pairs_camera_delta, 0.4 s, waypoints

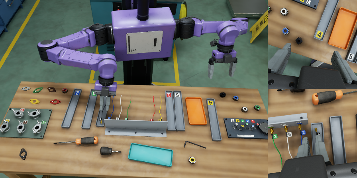R -136 83 1033, -11 90 42, -99 -8 -8, 16. L 421 -70 1076, 5 87 49, -99 10 -7, 94. Base. Camera 950, 0 -63 -78

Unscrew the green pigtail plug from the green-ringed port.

R: position x=+100 y=+15 z=-13 rotation rx=-12.6 ry=+5.1 rz=-3.1 grip=-1 | L: position x=+0 y=+0 z=+0 rotation rx=+0.2 ry=+0.0 rz=+0.5
